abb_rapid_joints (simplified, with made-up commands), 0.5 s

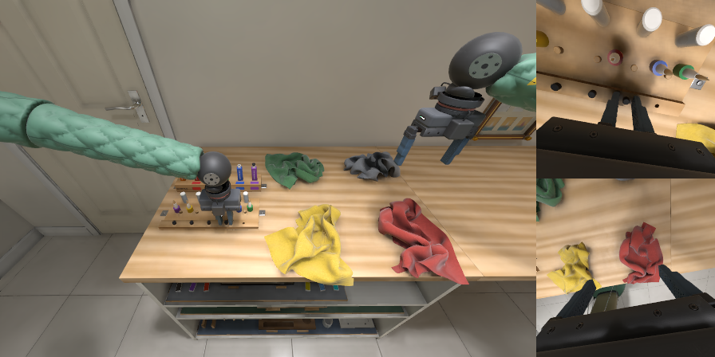R joints 104 78 -84 130 -75 103 -127, 536 -400 260, 0 0 -100, 0 -100 0, 110. L joints 109 42 -121 132 88 -67 -94, 546 121 26, 0 0 -100, -3 -100 0, 22. Torso joints 564. Base. Camera 145 -5 533, 77 -2 -64, -3 -100 0
T_ROB_R: MoveAbsJ [104.0,78.5,-84.3,130.0,-75.4,102.8,-126.7], v10, fine, tool0;
T_ROB_R: g_MoveTo 110.0;
T_ROB_L: MoveAbsJ [108.6,42.0,-120.8,132.4,87.6,-67.3,-94.3], v10, fine, tool0;
T_ROB_L: g_MoveTo 22.4;
Set_torso [564.2];
Set_base [0.0,0.0,0.0];

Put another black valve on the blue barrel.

T_ROB_L: MoveAbsJ [109.3,42.3,-120.2,132.4,88.8,-67.9,-95.4], v10, fine, tool0;
T_ROB_L: g_MoveTo 0.4;
